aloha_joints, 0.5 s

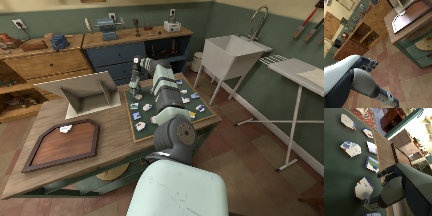R joints 122 66 -5 43 -50 -91 -90, 384 -565 58, 1 0 -100, 13 99 0, 42, tips 12 2 104, 12 77 106, 6 36 62, -8 34 55. L joints 169 71 47 99 80 -29 -88, 424 376 275, 1 0 -100, -87 50 -1, 81, tips 13 10 103, 18 -89 104, 3 -90 105, -11 -90 102. Torso joints 678. Base. Head -75 50. Camera 72 -75 567, 17 -62 -77, -96 -26 0
[2.946, 1.239, 0.816, 1.735, 1.400, -0.509, -1.544, 1.00, 0.013, 0.010, 0.103, 0.018, -0.089, 0.104, 0.003, -0.090, 0.105, -0.011, -0.090, 0.102, 2.123, 1.148, -0.079, 0.749, -0.866, -1.588, -1.569, 0.52, 0.012, 0.002, 0.104, 0.012, 0.077, 0.106, 0.006, 0.036, 0.062, -0.008, 0.034, 0.055, 0.678, 0.000, 0.000, 0.000, -1.303, 0.879]

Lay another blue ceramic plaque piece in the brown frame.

[2.946, 1.239, 0.816, 1.735, 1.400, -0.508, -1.543, 1.00, 0.013, 0.010, 0.103, 0.018, -0.089, 0.104, 0.003, -0.089, 0.105, -0.011, -0.090, 0.102, 2.096, 1.145, -0.065, 0.741, -0.850, -1.586, -1.596, 0.52, 0.012, 0.002, 0.105, 0.012, 0.077, 0.106, 0.006, 0.037, 0.062, -0.008, 0.034, 0.055, 0.678, 0.000, 0.000, 0.000, -1.302, 0.879]
